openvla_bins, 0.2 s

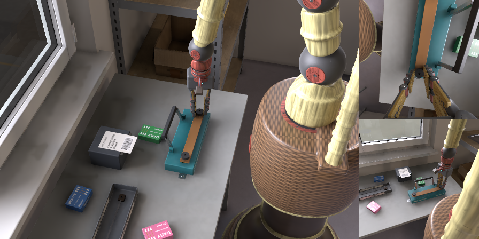R 72 -36 1794, 1 69 72, -100 -2 4, 25. Camera 2098, -1 -69 -72

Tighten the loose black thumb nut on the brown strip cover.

128 128 128 129 161 163 22
